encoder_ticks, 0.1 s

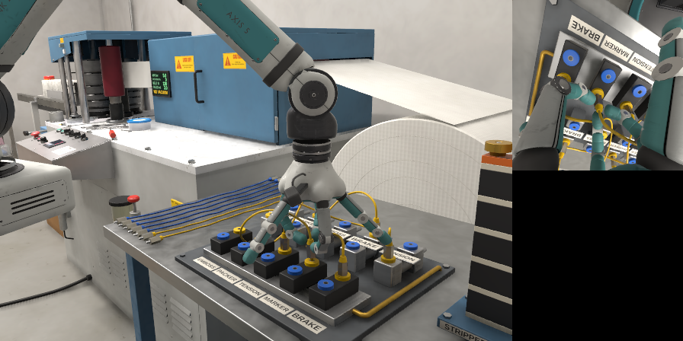R joints 62 35 100 0 45 -106, 318 -486 880, 0 0 -100, 71 70 0, 21, tips 0 -18 133, 113 -37 129, 11 15 132, -10 15 132, -113 -37 129. Torso joints 654. Base. Camera -289 -756 1189, 82 50 -26, 51 -86 -3
2752,2445,3182,2044,2564,840,21,0,-18,133,113,-37,129,11,15,132,-10,15,132,-113,-37,129,654,0,0,2048

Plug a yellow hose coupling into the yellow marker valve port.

2752,2441,3186,2051,2562,834,14,0,-13,133,112,-37,129,9,11,133,-7,11,132,-114,-36,129,654,0,0,2048
